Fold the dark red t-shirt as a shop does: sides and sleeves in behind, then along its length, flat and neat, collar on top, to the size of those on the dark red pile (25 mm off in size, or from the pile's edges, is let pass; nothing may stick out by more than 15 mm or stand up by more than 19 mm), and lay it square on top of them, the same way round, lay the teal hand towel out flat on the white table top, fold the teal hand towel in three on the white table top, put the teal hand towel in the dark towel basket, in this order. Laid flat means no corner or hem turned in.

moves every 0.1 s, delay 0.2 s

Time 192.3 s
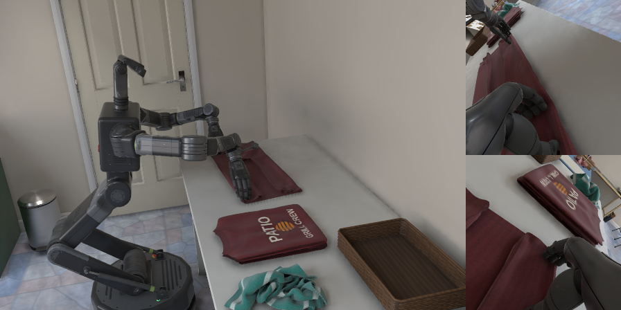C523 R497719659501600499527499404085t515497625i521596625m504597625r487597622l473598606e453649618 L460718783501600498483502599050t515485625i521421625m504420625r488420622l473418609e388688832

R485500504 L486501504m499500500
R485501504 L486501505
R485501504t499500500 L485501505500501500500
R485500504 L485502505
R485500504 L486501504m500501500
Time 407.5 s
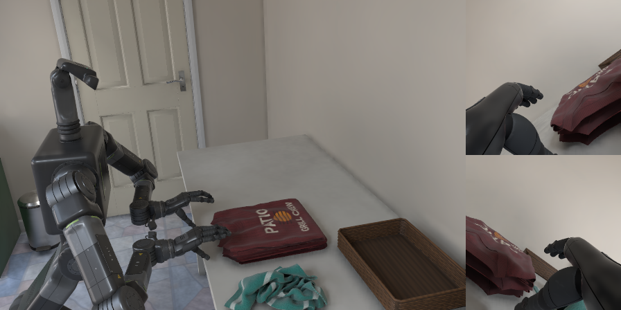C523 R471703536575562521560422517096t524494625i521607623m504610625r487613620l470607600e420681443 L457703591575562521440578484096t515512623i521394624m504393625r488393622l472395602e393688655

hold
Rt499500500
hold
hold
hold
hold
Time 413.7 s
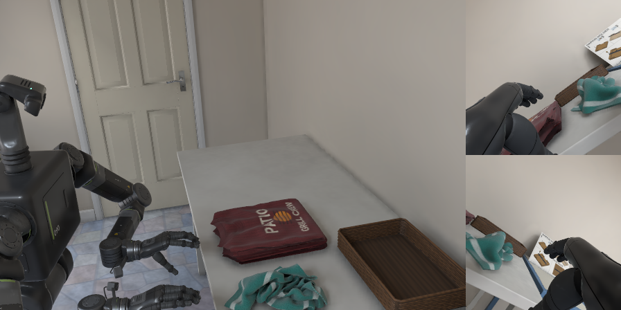C523 R452703466578562507562422506096t515488623i521606624m504607626r488607621l472605602e386682384 L448702522578562508438578495096t515512623i521394624m504393625r488393622l472395602e397688598

L500499498
hold
hold
hold
hold
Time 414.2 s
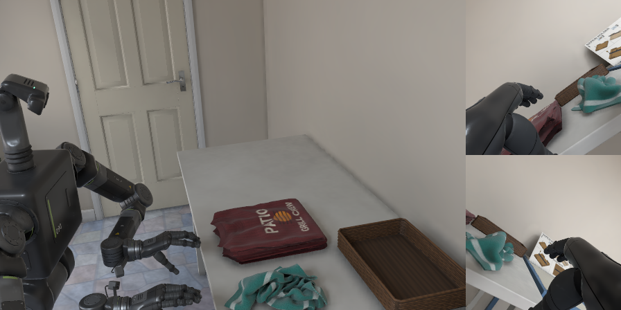C523 R453703467578562507562422507096t515488623i521606624m504607626r488607621l472605602e386681384 L449703523578562508438578496096t515512623i521394624m504393625r488393622l472395602e397688598

hold
hold
hold
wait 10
R503496501500500502500 L503495501500500502500
R506491502500500505500 L506489502500500504500
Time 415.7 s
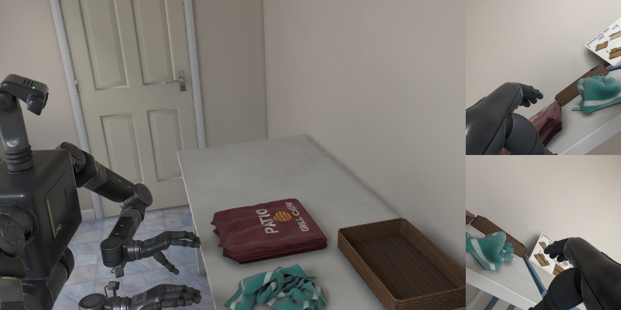C523 R453703467578562507562422507096t515488623i521606624m504607626r488607621l472605602e386681384 L449703523578562508438578496096t515512623i521394624m504393625r488393622l472395602e397688597

R509485504499499508500 L510482503499501507500
R511481506499499511500 L513478504499501509500
R514478507499499513500 L518474505499501511500
R515478507499499515500 L520473506499501512500e518479506
R515479507498499516500 L522473507499502512500e519477507
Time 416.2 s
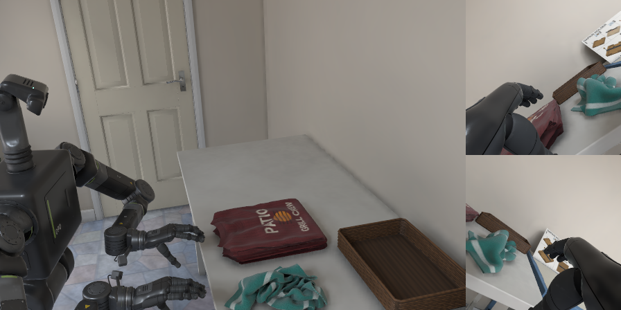C523 R456697469569572507572431508096t515488623i521606624m504607626r488607621l472605602e392679385 L453695524570571506429571495096t515512623i521394624m504393625r488393622l472395602e402683600

R515481508498499516500 L523476507499502513500e517477506
R514485509499499516500 L524481506499501513500e516479504
R514488508499499516500 L525483506499501513500
R513492507499498515500 L526487506500502514500
R513494507498498514500e523486511 L527489506500502515500
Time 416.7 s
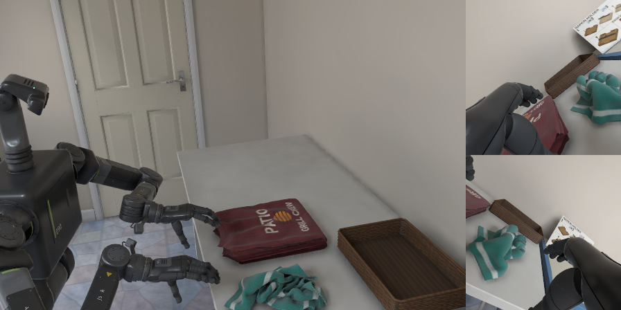C523 R463689472548587506587451511096t515488623i521606624m504607626r488607621l472605602e405674390 L464684528555584503416555496096t515512623i521394624m504393625r488393622l472395602e409673602

R512495507498498514500 L529490506500502516500
R512494508498498514500 L531491506500502516500
R511495508498499514500 L531493506500502516500
R511496508498499514500 L531493506500503515500
R510497507499498512500 L530494506500502514500
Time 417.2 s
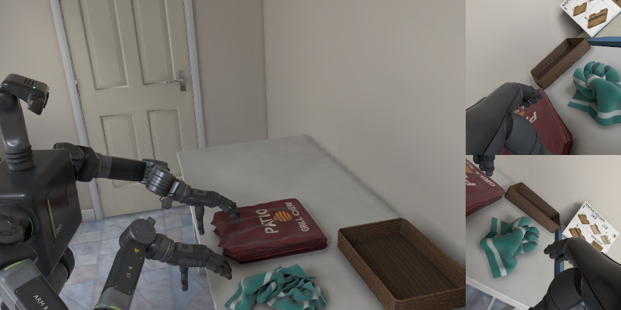C523 R469686476523597503596476516096t515488623i521606624m504607626r488607621l472605602e417667396 L478679531529596501404529498096t515512623i521394624m504393625r488393622l472395602e416664602

R508497506499498510500 L527496505500502512500
R505498504499499508500 L520498504500501509500e510489493
R503498502499500506500 L513498503500501505500
L506498501500500502500
hold
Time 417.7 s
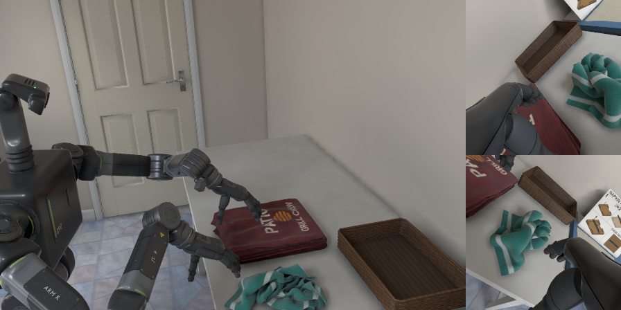C523 R473685480503600500598497519096t515488623i521606624m504607626r488607621l472605602e424663404 L492678534505600500400505502096t515512623i521394624m504393625r488393622l472395602e424657598

R499499500
hold
hold
hold
L498499500
R498498500 L497498500
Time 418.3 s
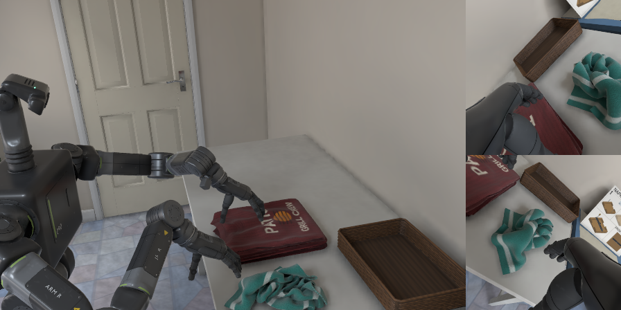C523 R473685480500600500598500518096t515488623i521606624m504607626r488607621l472605602e425663405 L494678535503600500400503502096t515512623i521394624m504393625r488393622l472395602e424656597

L498498500
hold
hold
hold
hold
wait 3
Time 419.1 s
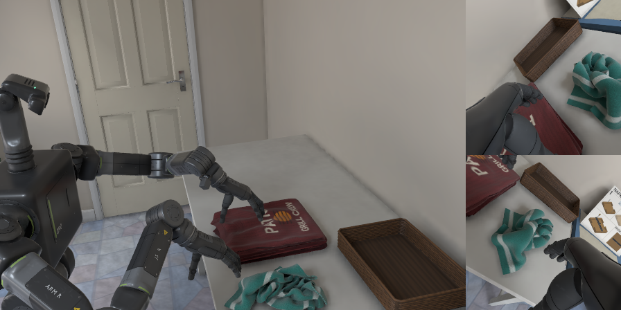C523 R473685480500600500598500518096t515488623i521606624m504607626r488607621l472605602e425663405 L493677535504600500400504502096t515512623i521394624m504393625r488393622l472395602e424656597

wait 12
R500500501500501500500t500505501i500496501m500498499r500498500l500499501 L501499498500502500500t500495501i500503501m500502500r500501500l500501500
R501501502500502500500t500511502i500488502m500493500r500493500l500495503 L504500497500504500500t500488501i500512501m500507500r500507500l500505503
R503502503500504500500t500515501i500483501m500488499r500487500l500491505 L507501495500506500500t500483501i500517501m500512500r500512500l500508504
R504503504500506499500t500513500i500486500m500488500r500487500 L509501494500508500500t500486500i500514500m500512500
R505504505500508499500t500510500i500489500m500488500r500487500l500492504 L512502493500510500500t500487500i500512500m500512500r500510499l500507503
R506504506500509499500t500511500i500488500m500488500r500487500l501490503 L513504493499511500500t500487500i500513500m500512500r500511500l500506503
R506505507500508500500t500513500i500487500m500488500r500488500l501489502 L513506492499512500500t500487500i500513500m500512500r499511500l501510503
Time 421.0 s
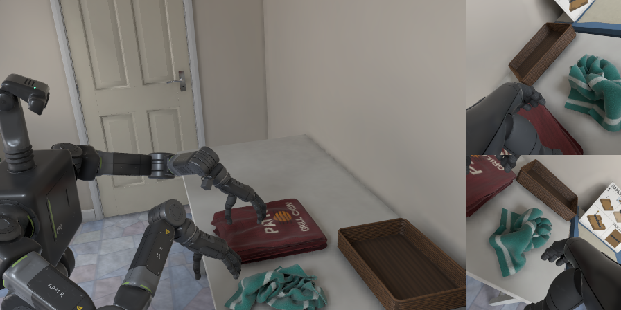C523 R475686481500600500599500513075t515503625i521590625m504595625r488595621l472597606e426664407 L496678533503600500401503510074t515496624i521410625m504404625r488404622l472403606e425656596

R506506506500508500500t500512500i500488500m499488500r500488500l500489501 L512506492500512500500t500488500i500512500m500512500r499512500l501514502
R506507505500509499500t500510500i500495500m499488500r500488500l500488500 L512506492500512499500t500492500i500505500m500512500r500512500l500514501
R505507505500509499500t500503500i500495500m500489500r500495500l500489500 L512507493500511499500t500499500i500504500m500511500r500512500l500510500
R505507505500509499500t500502500m500495500r500495500l500496500 L511509493500511500500t500499500m500505500r500505500l500503500
R505507505500508499500t500501499i500498500m501500500l500497500e504501511 L511509494500512500500t500502500i499500500m500499500r500504500l500504500
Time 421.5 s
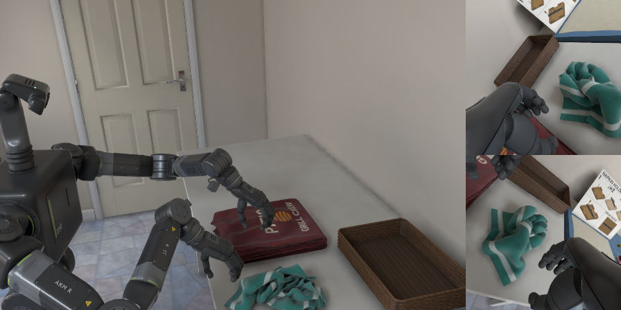C523 R478689485501600500600499497041t515519625i521573625m504577625r488576621l473580609e428666414 L504681529503600499405503531039t515479624i521428625m504423625r487421622l473420610e427656593

R505508504500508500500t501511498i500495499m500498499 L510510494500512500500t500494499i500503500m500500499
R504508505500509500500t500501500i500499500m500499500 L510510494500511499500t500499500i500501500m500502500l500500499
R504508505500509499500t500507499i500496500m500497500 L510510494500511499500t500497500i500502500m500502500l500501500
R504508504500508499500t499497501i500502501m500500501 L509511495500512500500t501489498i500506499m500504500l500501500
R503509503500509499500 L508511495500512500500t500499500i500501500m500500501
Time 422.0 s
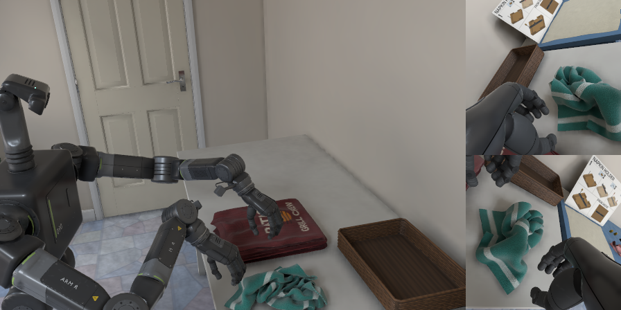C523 R481694487501600499598499481028t516527624i521568625m504571625r488571621l473573609e430667420 L510687526502600499414503550032t515476624i521431625m504428625r487429622l472426609e429656588

R503509504500509500500 L507511495499511500500t500503500i500498500
R503509504500508500500t500498500 L507512496500510500500t499506501m500499500
R503509503500507499500 L507513496500509500500
R503510502500506499500 L507513496500507499500
R502511503500505500500 L506514496500506499500
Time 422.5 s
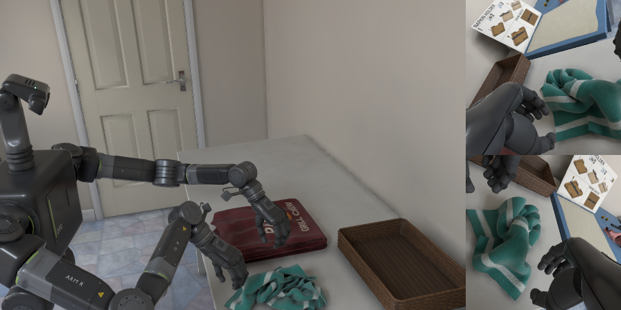C523 R484700490502600499594498465032t515524624i521570626m504571626r488571621l473573609e430670428 L515695524501600498427502568031t515476624i521430625m504430625r487429622l472427609e432657580

R502512503500504500500 L505517497500505500500
R502512503500504500500 L505518497500504500500
R502512502500504500500 L504520498500504500500
R502512502500504500500 L504520497500504500500
R501512501500504500500 L503519497500504499500
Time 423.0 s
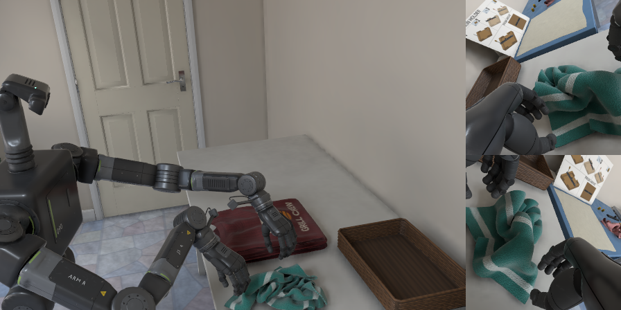C523 R485705491502600499591498458032t515523624i521570626m504571626r488571621l473573609e429673431 L519703522501600498434503575032t515476624i521430625m504430625r487429622l472427609e433659575

R500510501500503500500 L503516498500503499500
R500508501500503499500e500500503 L501512499500502500500
R500505501 L501508499500501500500
hold
L499500500
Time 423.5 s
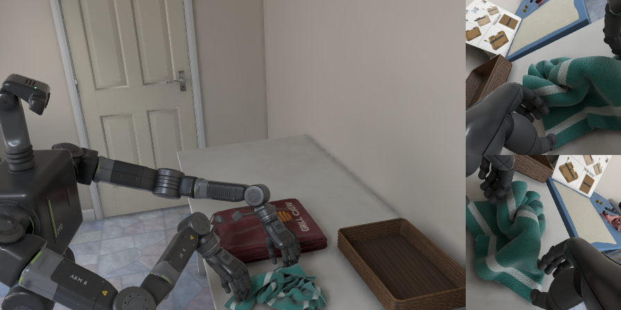C523 R486712492502600499587497452032t515523624i521570626m504571626r488571621l473573609e429674434 L521713521501600497439503579032t515476624i521430625m504430625r487429622l472427609e434660567

hold
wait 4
R499498499
hold
hold
hold
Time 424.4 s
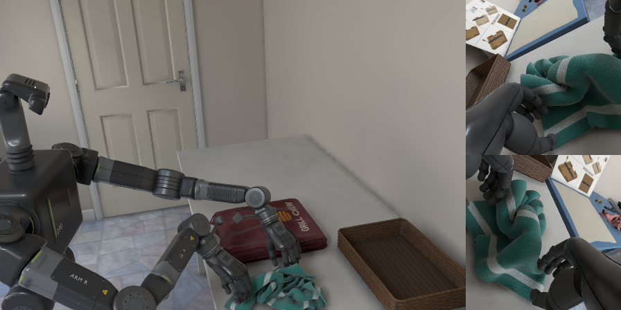C523 R486712492502600499587497452032t515523624i521570626m504571626r488571621l473573609e429674434 L521714521501600497439503579032t515476624i521430625m504430625r487429622l472427609e434660567

R499501499 L499500500
R499502499 L499501500
R500504499 L499502499
R500505500 L498503499
R499506500 L498504500501501500500
R499507500500501500500 L499505500
R500507499 L499504499
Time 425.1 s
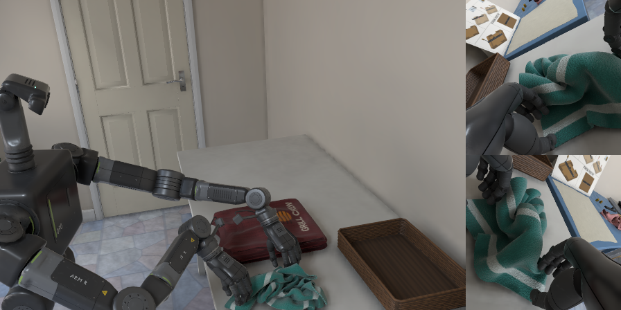C523 R487714492502600499587497451032t515523624i521570626m504571626r488571621l473573609e428675434 L521715521501600497439503579032t515476624i521430625m504430625r487429622l472427609e434661567

R500506500 L499504499
R499504500 L499502500
R499502500 L499501500
R499501499 L499500500
hold
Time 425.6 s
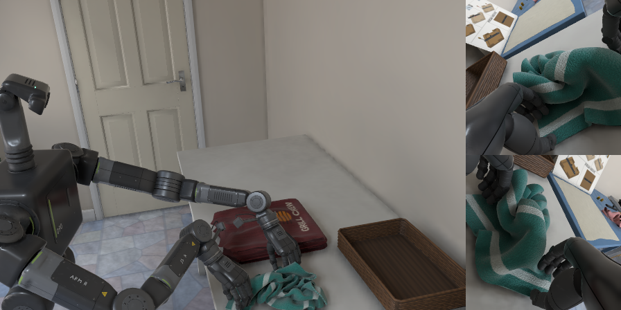C523 R487718492502600498587497451032t515523624i521570626m504571626r488571621l473573609e427676435 L521718521501600498439502580032t515476624i521430625m504430625r487429622l472427609e434661565

hold
Ri500501499
Rm500500499
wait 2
Rm500499500 L498498500
Rt500503499m500500501r500496500l500495500
Rt501508499i500498500m500499500
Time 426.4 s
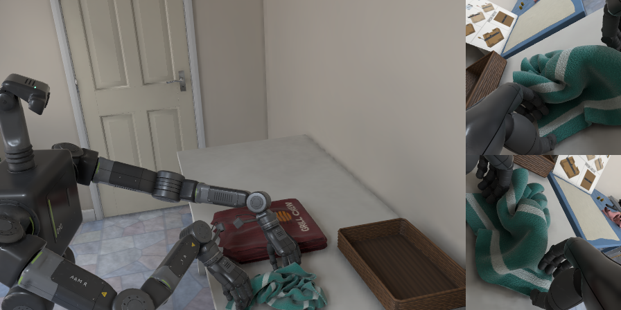C523 R487718492502600498587497451032t515523624i521570625m504571625r488571621l473573609e427676434 L521718521501600498439502579032t515476624i521430625m504430625r487429622l472427609e434661565

Rt501509499
Ri500498500m500498499r500498500
Rt500502500m500498500r500498500l500498500
Rt499498500r500498500
R499500500r500498500l500498500 L499500499
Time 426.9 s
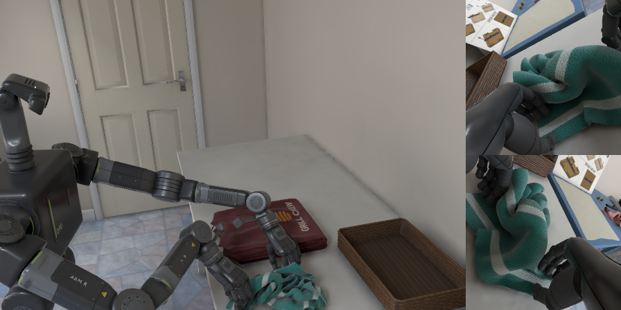C523 R487718492502600498587497451022t516532623i521568625m504569625r488566621l472568609e427676434 L521718521501600498439502579032t515476624i521430625m504430625r487429622l472427609e434661565

R499501500t499497500r500498500 L499501499
Rt500498501i500500501l500499500 L499502499
R499501500t500498501i500501501 L499502500
L499503500
R499502500l500499500 Lt500500501i500499501
Rm500499500
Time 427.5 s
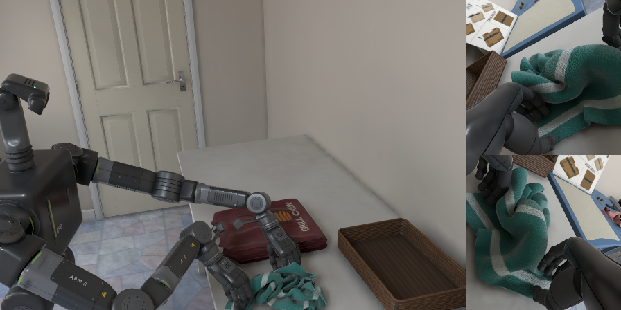C523 R487718492503600498587497451025t515528624i521568625m504569625r488564621l472566609e427676435 L521719521501600498439502579032t515477624i521430625m504430625r487429622l472427609e434661564

L499503500
Lm500499501
Rr500499500 L498503500
R499502500 Li500499500
hold
